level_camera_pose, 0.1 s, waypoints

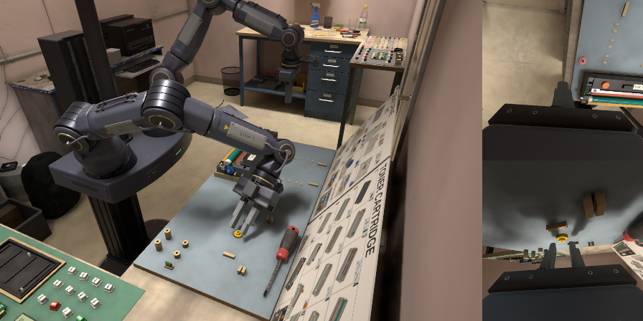R -19 592 586, -49 64 -59, 77 0 -64, 26. L 166 469 1116, 0 100 0, -42 0 -91, 0. Base. Camera 636, -1 55 83, 100 2 0
R495648397451564441577500436026 L541617529500600500458500409000 B500500500

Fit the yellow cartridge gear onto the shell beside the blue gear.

R495650397 L542617529500600500458500409000
